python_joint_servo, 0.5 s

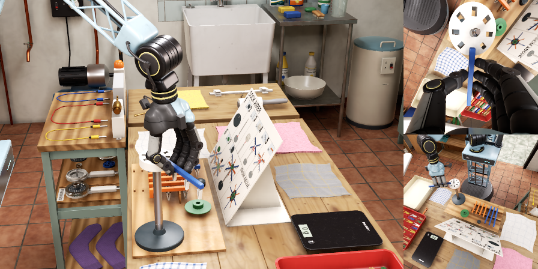R joints -40 22 -60 117 31 51 -66, 615 -86 1077, 11 5 -99, 87 48 12, 10, tips 0 -17 176, 30 16 178, 0 16 178, -30 16 179. Torso joints 492. Camera 499 -1281 1714, 14 90 -42, 99 -15 0
arm.servo_j([-0.690, 0.379, -1.049, 2.038, 0.534, 0.890, -1.152])
arm.gripper.move(0.010)
arm.move_thumb(0.000, -0.017, 0.176)
arm.move_index(0.030, 0.016, 0.178)
arm.move_middle(0.000, 0.016, 0.178)
arm.move_ring(-0.030, 0.016, 0.179)
torso.move(0.492)

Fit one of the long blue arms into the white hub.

arm.servo_j([-0.756, 0.344, -1.099, 2.009, 0.482, 0.936, -1.090])
arm.gripper.move(0.019)
arm.move_thumb(0.000, -0.022, 0.175)
arm.move_index(0.030, 0.020, 0.177)
arm.move_middle(0.000, 0.020, 0.177)
arm.move_ring(-0.030, 0.020, 0.178)
